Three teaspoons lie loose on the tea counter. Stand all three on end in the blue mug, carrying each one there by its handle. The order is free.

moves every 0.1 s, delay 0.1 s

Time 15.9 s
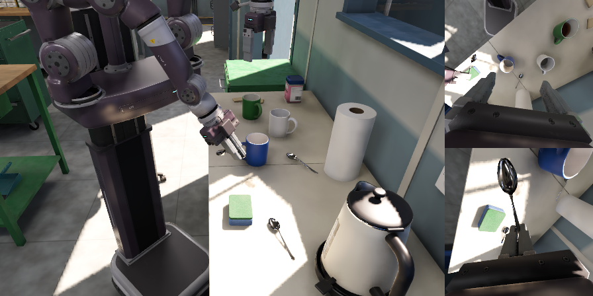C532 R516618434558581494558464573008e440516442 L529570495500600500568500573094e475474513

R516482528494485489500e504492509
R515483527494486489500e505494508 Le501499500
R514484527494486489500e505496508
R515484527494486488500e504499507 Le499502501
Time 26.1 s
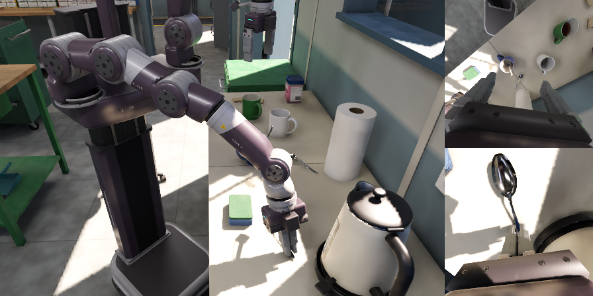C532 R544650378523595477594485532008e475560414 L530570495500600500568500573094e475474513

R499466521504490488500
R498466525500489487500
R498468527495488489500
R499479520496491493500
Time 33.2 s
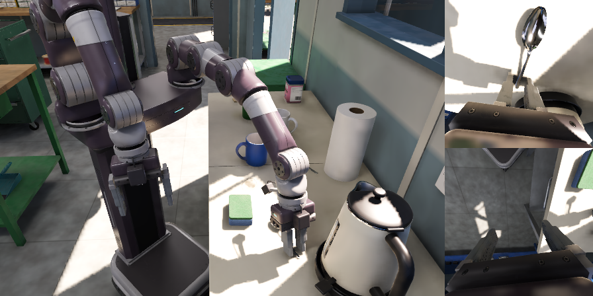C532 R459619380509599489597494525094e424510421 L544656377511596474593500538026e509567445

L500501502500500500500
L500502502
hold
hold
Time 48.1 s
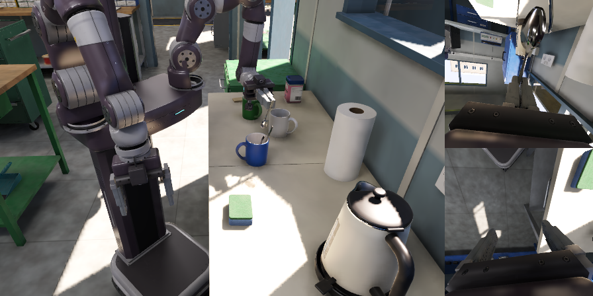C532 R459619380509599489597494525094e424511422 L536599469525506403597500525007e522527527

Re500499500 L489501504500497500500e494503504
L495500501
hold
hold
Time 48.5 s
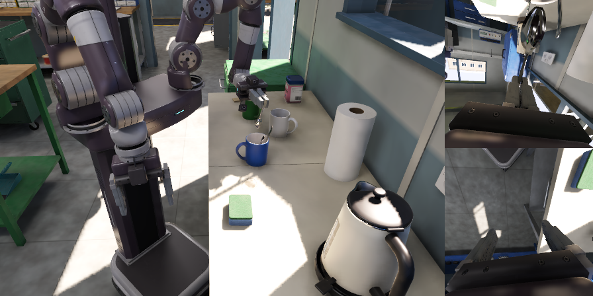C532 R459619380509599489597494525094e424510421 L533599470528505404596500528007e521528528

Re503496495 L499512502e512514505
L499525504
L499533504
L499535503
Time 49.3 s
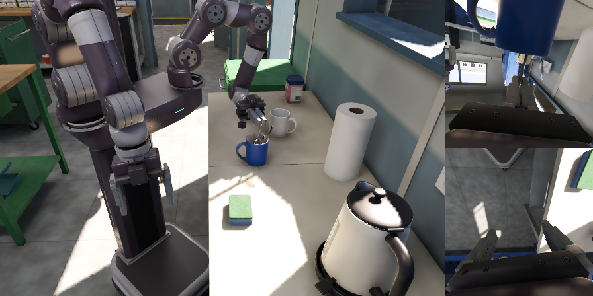C532 R459619380509599489597494525094e425509420 L533621472528505404596500528007e531553533

L499517501
L499512500
L499507500
hold
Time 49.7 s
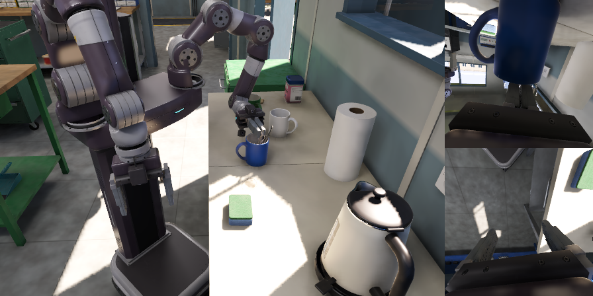C532 R459619380509599489597494525094e425509420 L533628472528505404596500528007e532558533

hold
hold
L499500501501500500514
hold
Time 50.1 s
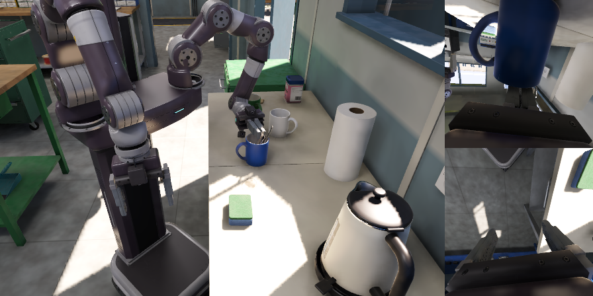C532 R459619380509599489597494525094e425509420 L533628472528505404596500528007e532559533

hold
hold
L499497501
L498488509
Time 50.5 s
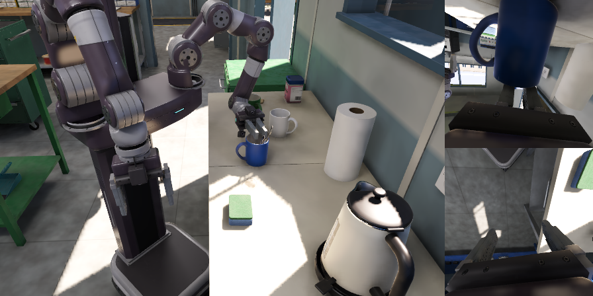C532 R459619380509599489597494525094e425509420 L533628472528506404596500528021e532559534

L496477519
L497467526
L498459528499500500500
L500456525
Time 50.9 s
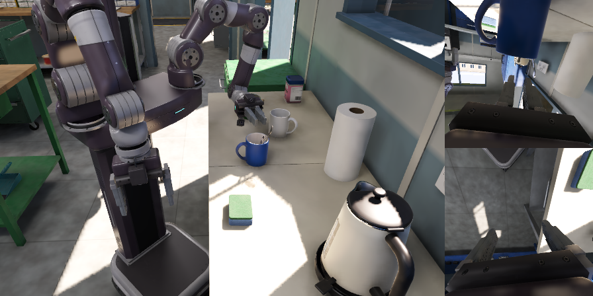C532 R459619380509599489597494525094e425509420 L532618481528506404596500528021e527549541

L502457521499500500540
L502460516499501500540
L502464511499501499540
L501469506499500499537
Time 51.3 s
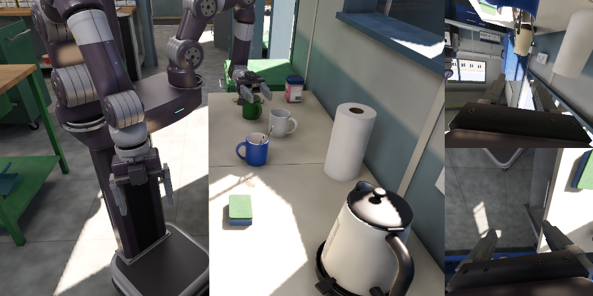C532 R459619380509599489597494525094e425509420 L533601489528506404596500528063e517530546

L500475503
L499485501
L499494500
hold
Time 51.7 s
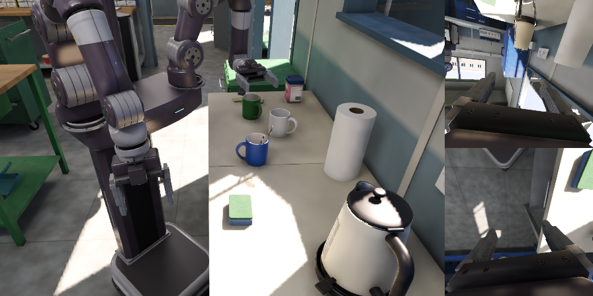C532 R459619380509599489597494525094e425509420 L533592490529506404596500529094e511521543

hold
hold
L499499500
hold
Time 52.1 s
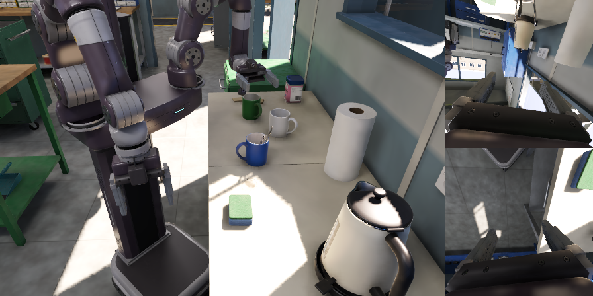C532 R459619380509599489597494525094e425509420 L534592490528505404596500529094e511521543

hold
hold
hold
hold
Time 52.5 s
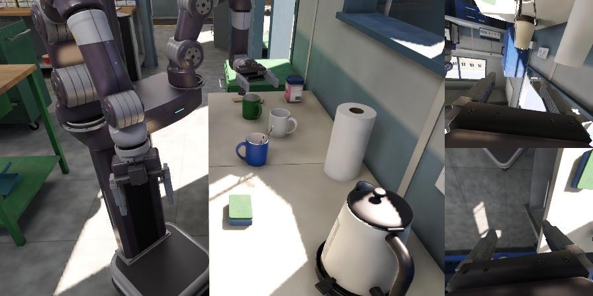C532 R459619380509599489597494525094e425509420 L534592490528505404596500529094e511521543

hold
hold
hold
hold
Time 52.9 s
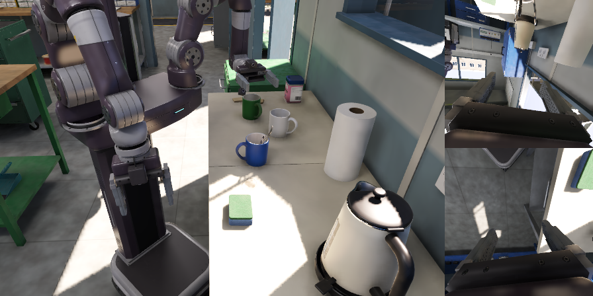C532 R459619380509599489597494525094e425509420 L534592490528505404596500529094e511521543

done
